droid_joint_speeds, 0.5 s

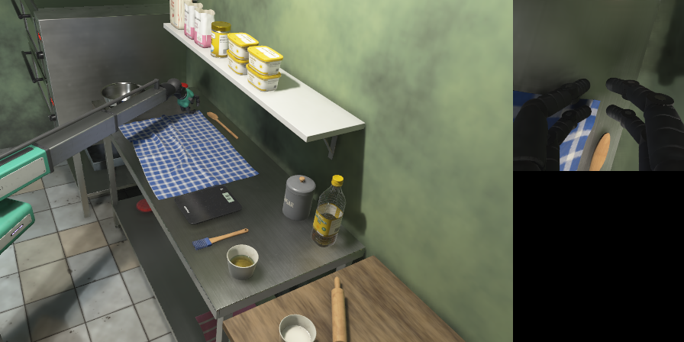R joints -77 308 310 2 -46 4, 321 1241 30, 13 69 -71, 24 68 70, 17, tips 18 -17 146, 18 17 147, -18 17 146, -18 -17 146. Torso joints 776. Camera 1059 -688 1039, -15 81 -56, 97 24 9

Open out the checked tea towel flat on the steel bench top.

[0.00, -0.001, -0.001, 0.00, 0.02, 0.00, 0.86, 0.000, 0.000, 0.000, 0.000, 0.000, 0.000, 0.000, 0.000, 0.000, 0.000, 0.000, 0.000, 0.087]
